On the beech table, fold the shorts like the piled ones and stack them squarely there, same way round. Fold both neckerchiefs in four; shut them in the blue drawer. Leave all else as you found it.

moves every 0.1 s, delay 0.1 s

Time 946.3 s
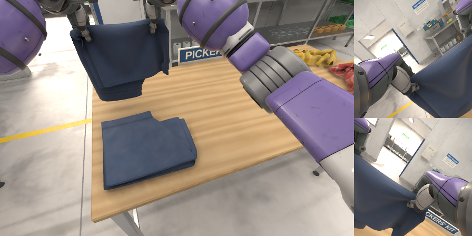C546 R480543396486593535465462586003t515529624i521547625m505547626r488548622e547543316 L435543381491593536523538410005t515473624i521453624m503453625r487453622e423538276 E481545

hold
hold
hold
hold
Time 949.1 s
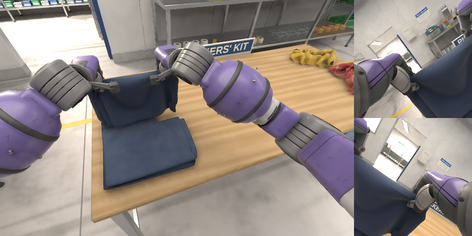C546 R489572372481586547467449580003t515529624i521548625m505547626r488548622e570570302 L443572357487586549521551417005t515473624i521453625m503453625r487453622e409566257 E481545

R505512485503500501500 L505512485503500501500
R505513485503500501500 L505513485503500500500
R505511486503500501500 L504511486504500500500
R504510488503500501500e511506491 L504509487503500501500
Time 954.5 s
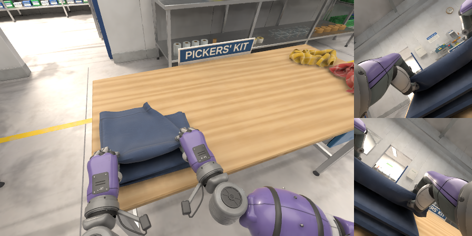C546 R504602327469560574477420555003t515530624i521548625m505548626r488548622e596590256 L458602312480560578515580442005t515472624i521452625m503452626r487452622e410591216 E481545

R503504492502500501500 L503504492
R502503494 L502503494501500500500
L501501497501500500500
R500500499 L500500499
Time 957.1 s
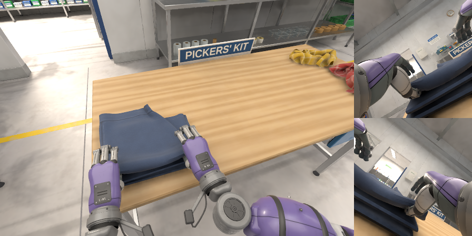C546 R505604324469558575478418553051t515513624i521580625m504580625r487580621e598590253 L459603309480557579514582445051t515486624i520420626m504420625r487420621e411592213 E481545

L501499500
R501500500
hold
L500499499
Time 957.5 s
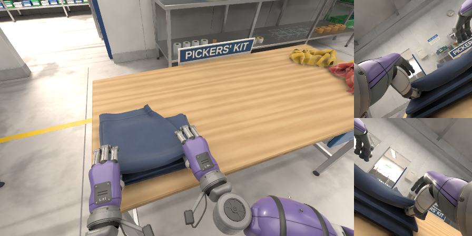C546 R505603324469558575478418553051t515513624i521580625m504580625r487580621e598589252 L460603309480557579514582445051t515486624i520420626m504420625r487420621e411592213 E481545

R500499500
hold
hold
hold
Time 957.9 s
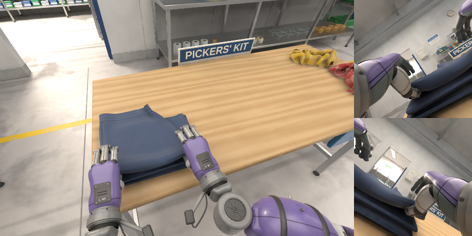C546 R505603324469558575478418553051t515513624i521580625m504580625r487580621e598589253 L460603309480557579514582445051t515486624i520420626m504420625r487420621e411592213 E481545

hold
R502500496 L502500496
R503500491 L503499492499500500500
R504500487499500500500e506496496 L504499488
R504499486e507495496 L505500486499500500500e500500495
R505499485499500499500e507495494 L506501484498500499500e500500494
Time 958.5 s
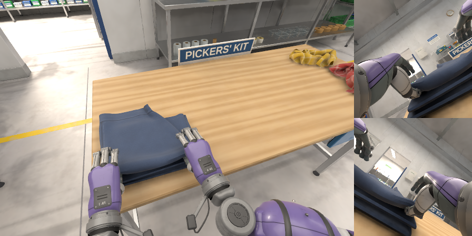C546 R506603321469558575478419554051t515513624i521580625m504580625r487580621e600588251 L461603306480558579514582444051t515486624i520420626m504420625r487420621e411592211 E481545

R505500485498500499500e506495493 L505500485e500500493
R504500487e505496494 L504500487
R504500490e504497495 L503500490499500500500
Re502498497 L502500494
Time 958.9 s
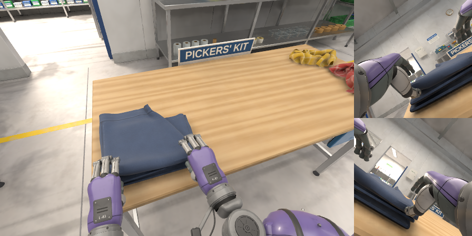C546 R508603315469560574477420555051t515514624i521580625m504580625r487580621e603586249 L463603300480559578515580442051t515486624i520420626m504420625r487420621e411592208 E481545

hold
R500500500
hold
R500499500 L500499501
R499494500e496501488 L500494501e510502487
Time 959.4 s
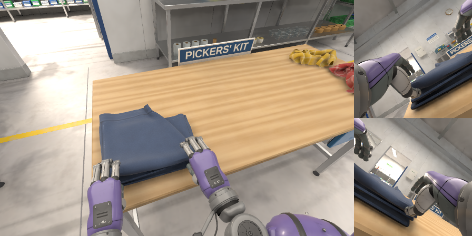C546 R509603313469560574477420555051t515514624i521580625m504580625r487580621e603586248 L463603298480560577515580442051t515486624i520420626m504420625r487420621e411592207 E481545

R499486501e492498474 L500486501501500500500e520500473
R500478500e489493466 L500478500e526494467
R500472500501500500500e487490467 L500472500501500501500e527489470
R500471501e486488469 L499471500e525487474
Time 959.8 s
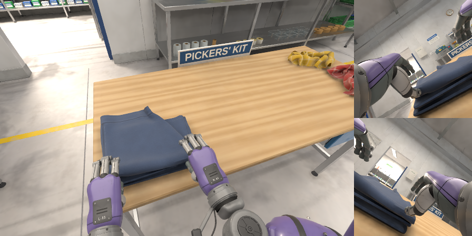C546 R508602315469560574477420555051t515514624i521580625m504580625r487580621e600589241 L463602300480560578515580442051t515486624i520420626m504420625r487420621e417596200 E481545

R500475501e487487474 L499476500e522484479
R500479500e487486477 L500479500e520483483
R500479500e485486476 L500479500e522483483
R501480500e482487473 L500480500e525483481
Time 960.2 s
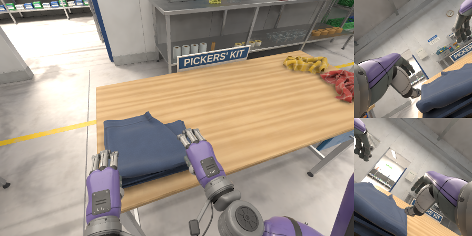C546 R507601319469559574477419554051t515514624i521580625m504580625r487580621e594594233 L461601304480559578514581443051t515486624i520420626m504420625r487420621e425600195 E481545

R501485499e477488469 L501485499e529483480
R500493498499501500500e472490466 L501493498499500499500e532485479
R500501498e475496472 L500501498e527493483
R500504499499500500500e487500486 Le515500492
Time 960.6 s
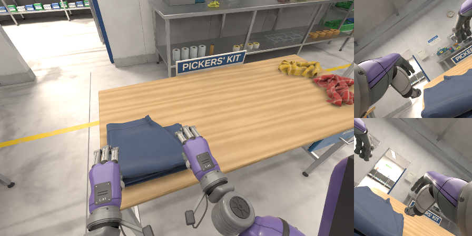C546 R505605324469559574477420555051t515514624i521580625m504580625r487580621e582599226 L460605309480559578515580442051t515486624i520420626m504420625r487420621e435604192 E481545

Re497502497
hold
hold
R495498506498499499500t500505500i500496500m500496500r500496500 L497499501497501500500t500504500i501496500m500496500r500495500
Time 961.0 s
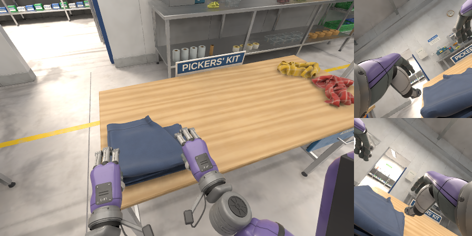C546 R505607324469560574477420556051t515514624i521580625m504580625r487580621e579600223 L459607309480560578515580442051t515486624i520420626m504420625r487420621e438604190 E481545

R489498513497498498500t500510500i500490500m500490500r500490500 L494498503495504501500t500505500m500495500
R482498522494496497500t500512500i500488500m500488500r500488500 L490497505492507501500i500496500
R477499528492495496500t500511500i500489500m500488500r500488500 L486496506490509501500
R473499533491495494500t500510500m500495500r500495500 L484496507488511501500
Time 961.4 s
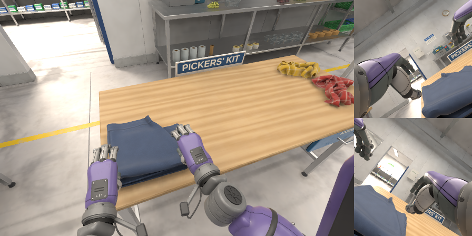C546 R501606329469564570474423559034t515522624i521571625m504571625r487571621e581601235 L457606310484565574511576436059t515490624i521416626m504416625r487416621e432603192 E481545

R470500534490494494500t499502500i500496500m500495500r500495500 L483496508487512501500
R469499535489493494500t499503500i500496500 L483495508486513501500
R469499535489494495500t500503499i500498500m500499500 L483496508485513501500
R469499536489494495500t502516495i499492497m500496498e478484559 L483496508485513502500
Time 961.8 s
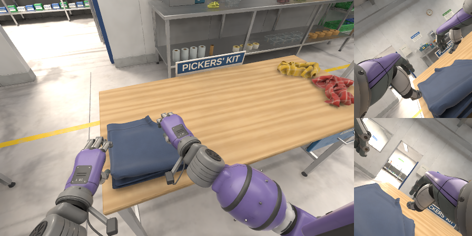C546 R489607343469576558462435566019t515529624i521563625m504563625r487564621e578600263 L451605313494577563498563422060t515491624i521416626m504416625r487416621e411594201 E481545

R468501534490493495500t500501500i500499500m500499500e476481554 L482497508485513501500
R469503533491493495500t501509497i500494498m500496499 L483497508486512501500
R468505532493493496500t499493503i500503502m500501501 L483496508486512501500
R468509532494492496500t500503500i500499500m500499500 L483496508485513501500
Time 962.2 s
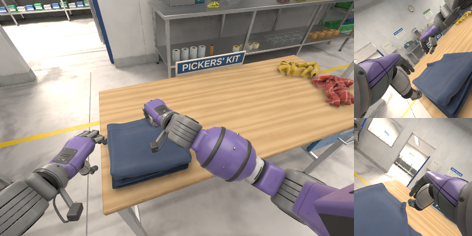C546 R476608357472586543451448571008t516537623i521559624m504561625r487563621e567593285 L444604316501589546481545413060t515491624i521416626m504416625r487416621e394577212 E481545

R468512531494492496500t499493502i500504501m500502501 L483496508485512500500
R470514529494493496500 L484496507487511500500
R473515525495494497500 L487497506488510500500
R479512519497495498500 L490498505491508500500
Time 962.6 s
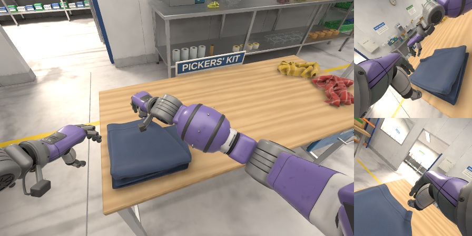C546 R463613370474591532441459569013t515534624i521561625m504562625r487563621e554585298 L437603318506596526465527410060t515491624i521416626m504416625r487416621e386563220 E481545

R484509513498497499500 L494498504493506500500
R491505507 L497498502
L499499500499501500500
hold
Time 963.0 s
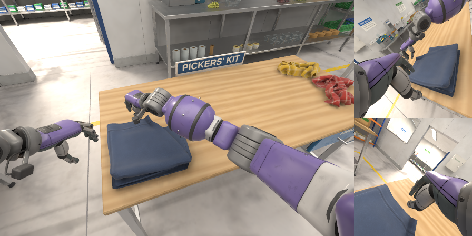C546 R456617376475593528436463567015t515532624i521562625m504562625r487563621e545579303 L433602319508599515457517411060t515491624i521416626m504415625r487416621e385559224 E481545

R500500499
hold
R499504501
R498507502499500500500
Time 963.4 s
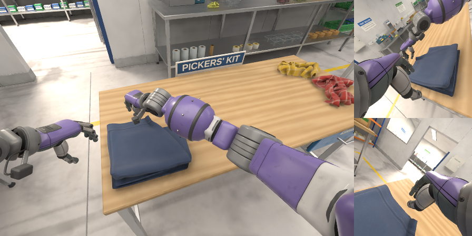C546 R456617376474593528436462567015t515532624i521562625m504562625r487563621e545580303 L433602319508598516457517412060t515491624i521416626m504415625r487416621e385559224 E481545

R498510503499500499500
R498510504499501499500
R498512505
R499513505500502500500
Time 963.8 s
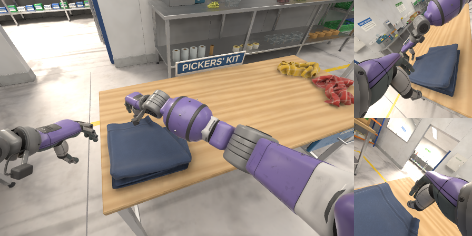C546 R455621377475593527436464568015t515532624i521562625m504562625r487563621e542579303 L433602319508598516457517411060t515491624i521416626m504415625r487416621e385559224 E481545

R500514504500502499500
R502513504499502499500
R504511505499502499500
R508510505
